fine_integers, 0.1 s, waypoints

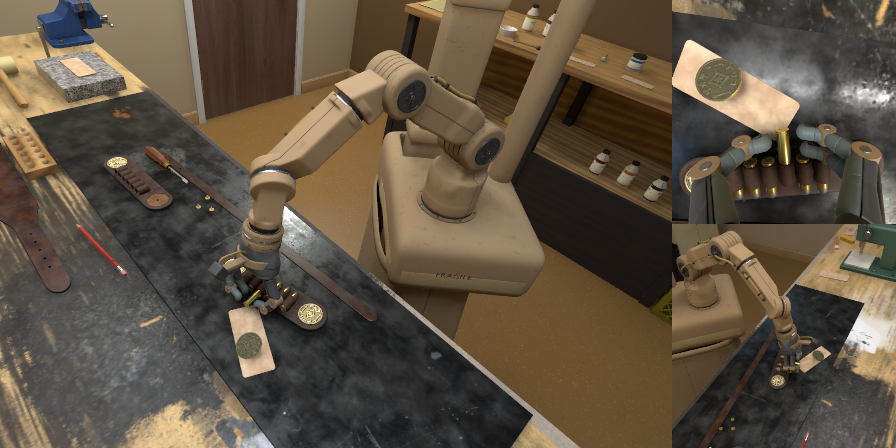R 300 -352 18, 20 -14 -97, -57 -82 0, 23, tips 0 -19 108, 10 18 110, -10 21 109. Camera 714 -256 583, -74 5 -67, -3 99 11
30021,-35235,1803,29089,-9093,3518,2349,0,-1854,10844,967,1765,10951,-967,2105,10916

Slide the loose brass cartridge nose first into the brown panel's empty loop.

29907,-35239,2791,29085,-9107,3527,2326,0,-1848,10850,967,1861,10990,-967,2149,10906
